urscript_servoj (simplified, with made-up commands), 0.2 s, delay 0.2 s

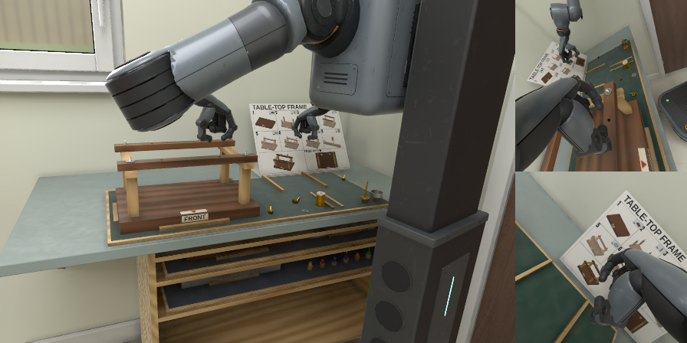R joints 71 86 -110 124 19 -41 97, 518 -262 164, 0 -1 -100, 100 -1 0, 13, tips 18 26 108, 26 67 109, 6 44 75, -13 40 66. L joints -7 65 -4 140 87 -72 -37, 376 203 229, 0 1 -100, -16 99 1, 13, tips 17 -25 108, 26 -67 109, 6 -44 74, -13 -40 67. Torso joints 770. Base. Camera -419 670 432, 76 -58 -29, -60 -80 4
right: servoj([1.2333, 1.5015, -1.9158, 2.1721, 0.3235, -0.7145, 1.6869])
right: rq_move(219)
right: set_thumb([0.018, 0.026, 0.108])
right: set_index([0.026, 0.067, 0.109])
right: set_middle([0.006, 0.044, 0.075])
right: set_ring([-0.013, 0.040, 0.066])
left: servoj([-0.1212, 1.1315, -0.0617, 2.4380, 1.5241, -1.2643, -0.6535])
left: rq_move(219)
left: set_thumb([0.017, -0.025, 0.108])
left: set_index([0.026, -0.067, 0.109])
left: set_middle([0.006, -0.044, 0.074])
left: set_ring([-0.013, -0.040, 0.067])
set_torso([0.770])
set_base([0.000, 0.000, 0.0000])

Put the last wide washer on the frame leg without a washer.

right: servoj([1.2326, 1.5024, -1.9157, 2.1718, 0.3228, -0.7125, 1.6873])
right: set_thumb([0.018, 0.025, 0.107])
right: set_middle([0.006, 0.044, 0.074])
left: servoj([0.1693, 0.9903, -0.5360, 2.4900, 1.3175, -1.2838, -0.5957])
left: rq_move(218)
left: set_ring([-0.013, -0.041, 0.067])
set_base([0.000, 0.000, -0.0001])
